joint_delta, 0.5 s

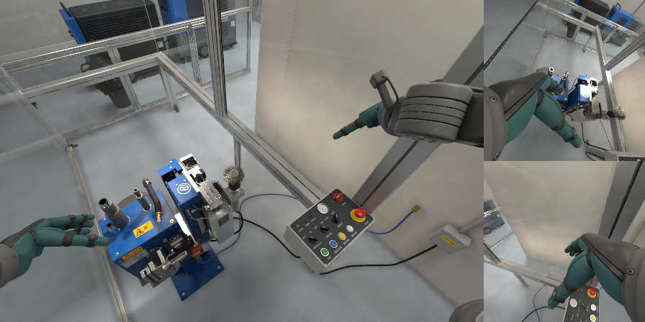R joints 46 125 -37 140 68 -71 135, 391 -505 471, 56 5 -83, 5 -100 -2, 96, tips 15 -12 123, 21 106 124, 4 106 125, -13 107 122. L joints 42 33 -28 113 58 -88 87, 544 91 390, -9 -76 -64, -88 -25 42, 96, tips 15 12 123, 21 -106 124, 4 -106 125, -13 -107 122. Torso joints 560. Base. Head -36 50. Camera 222 -46 820, 52 -38 -76, -59 -81 0

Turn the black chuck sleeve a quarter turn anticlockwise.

R467459502520437483570500
